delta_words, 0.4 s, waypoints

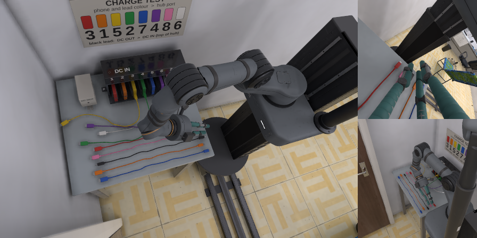R 262 890 344, 78 57 25, 54 -82 17, 23. Base. Camera 960, 16 91 39, 99 -17 0

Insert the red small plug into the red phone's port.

R left 24 down 45 away 34 tipaway 0 B500500500
